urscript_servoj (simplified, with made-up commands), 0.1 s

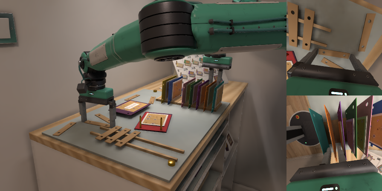R joints 104 18 -110 118 -86 71 2, 431 -5 99, 2 0 -100, 99 10 2, 22. L joints 89 54 -105 75 93 -74 -56, 668 455 20, 0 0 -100, 97 23 0, 110. Torso joints 641. Base. Camera 94 936 335, 59 -76 -29, -79 -61 0
right: servoj([1.8213, 0.3134, -1.9122, 2.0680, -1.5073, 1.2323, 0.0354])
right: rq_move(205)
left: servoj([1.5468, 0.9350, -1.8305, 1.3011, 1.6297, -1.2953, -0.9767])
left: rq_move(0)
set_torso([0.641])
set_base([0.000, 0.000, 0.0000])

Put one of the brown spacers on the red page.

right: servoj([1.8216, 0.3122, -1.9114, 2.0659, -1.5047, 1.2337, 0.0339])
right: rq_move(255)
left: servoj([1.5458, 0.9341, -1.8301, 1.2980, 1.6314, -1.2955, -0.9793])
left: rq_move(26)
set_base([0.000, 0.000, -0.0004])
